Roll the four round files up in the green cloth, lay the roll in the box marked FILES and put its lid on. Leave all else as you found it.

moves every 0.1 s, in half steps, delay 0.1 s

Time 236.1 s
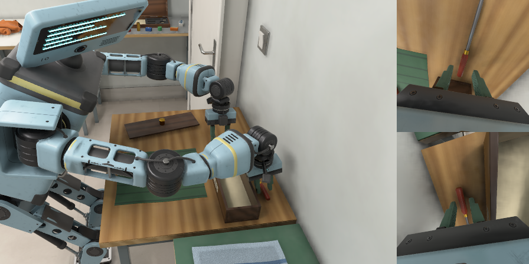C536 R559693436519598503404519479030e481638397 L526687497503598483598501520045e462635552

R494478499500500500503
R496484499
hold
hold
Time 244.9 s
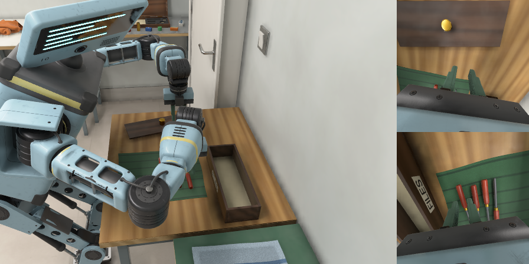C536 R496685447500600499401500485020e474640375 L484673512500600500599500515028e450626581

B469499455
B462499446
B463499447
B471499458
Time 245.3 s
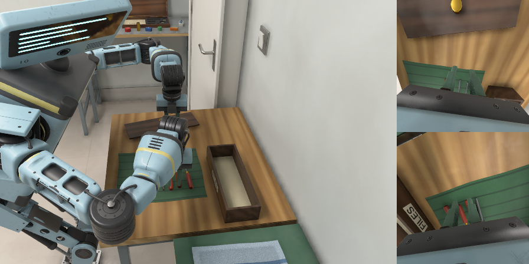C536 R478685428500600499400500498020e442640358 L475672493500600500600500501028e451626565

B484499477
hold
hold
hold
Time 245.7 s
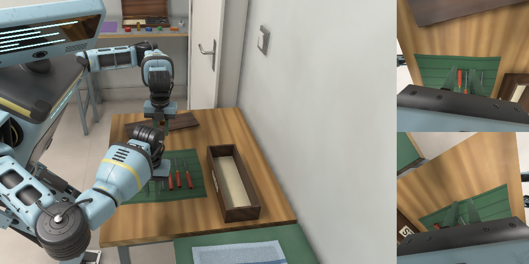C536 R469685421500600499400500504020e434640354 L470672486500600500600500495028e451626561

hold
hold
hold
hold
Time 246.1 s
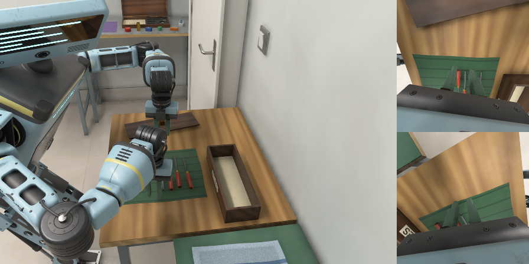C536 R469685421500600499400500504020e434640354 L471673486500600500600500495028e451626561

R517502505500498500500 L518508500500496500500
R536502513500494500503 L539518499500492500500
R561504522500490500500 L561532500500488500500
R578506527502488500500 L580540499500484500500
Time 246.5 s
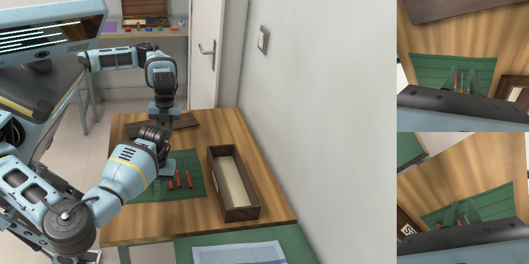C536 R473685422500600499400500502023e436640356 L475674486500600500600500498028e451627560

R588508531502488500500 L588544499500482500500
R592506532500486498504 L586546498500482500500
R590506532500486498500 L567550499500486498500e508516467
R586510529502488498500 L547554501500490498500
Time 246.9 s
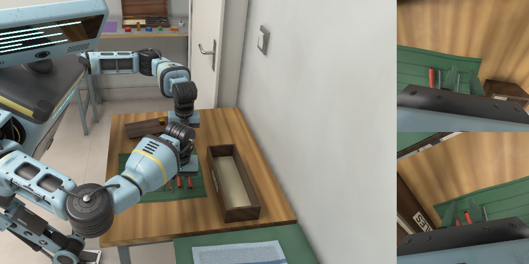C536 R493687429500600499400500492027e445639373 L494685486499600500599501512028e454632551

R571522524502490498500 L524550501
R550536516500492498500 L508540500
R525540509 L500522498
R509536504
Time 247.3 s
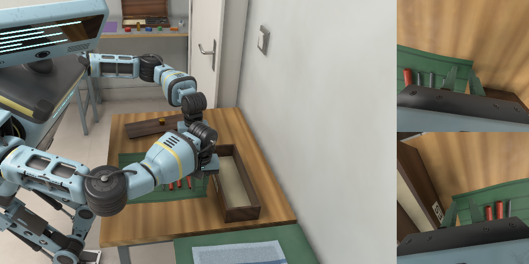C536 R506693434499600500401499485027e448641384 L499694486500600500599500515028e454636549

R502522500
hold
hold
hold
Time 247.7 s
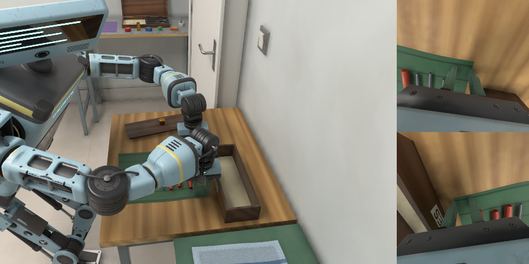C536 R507696434500600500401500485027e448642384 L499694486500600500599500515028e454636549

R500504500 L500504500
R500506500500500500496 L500506500500500500496
hold
R500506500500500500496 L500506500500500502496
R500506498500500500496
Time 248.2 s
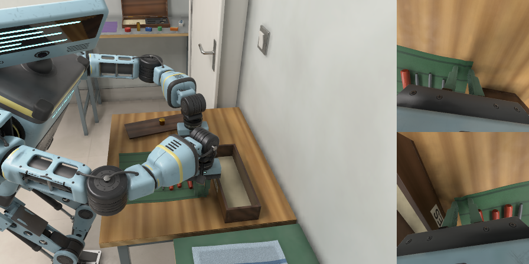C536 R507696434500600500401500485023e448642384 L499694486501600500599500515020e454636549

L498506500502500502496
R500506498500500502496
L500506502500500500496
R500506500500500500496
